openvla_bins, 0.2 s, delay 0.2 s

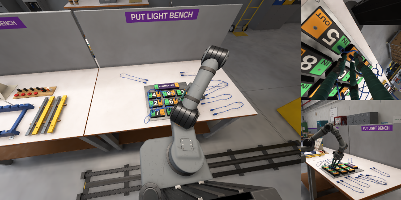R 241 52 852, -41 76 51, 18 61 -77, 29. Base. Head -8 55. Camera 784, 0 -57 -82

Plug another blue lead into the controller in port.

129 102 113 134 145 119 57 128 128 128 128 128
